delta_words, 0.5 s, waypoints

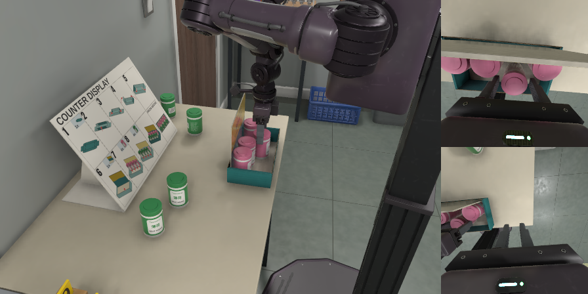R 151 523 1186, 0 100 0, 23 0 97, 22. L 125 627 985, 0 100 0, 23 0 97, 65. Base. Camera 712, 0 57 82, 100 0 0

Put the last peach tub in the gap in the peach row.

R left 98 down 26 near 15 cw 29 open 40 L right 8 up 24 near 2 close 40 B500500500
